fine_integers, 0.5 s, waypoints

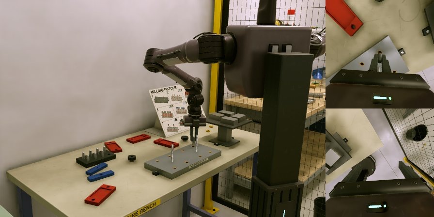R 457 -391 1111, 0 0 -100, 0 -100 0, 110. L 411 127 922, 0 0 -100, -20 -98 0, 11. Base. Camera -1088 799 1500, 92 -31 -25, -31 -95 1
45729,-39144,111115,-31373,22,-21,11000,41149,12675,92152,-31215,3115,-33,1056,0,0,0

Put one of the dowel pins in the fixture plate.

45725,-39133,111117,-31388,22,-20,11000,41281,12797,90950,-31320,3125,-87,41,-9,5,1
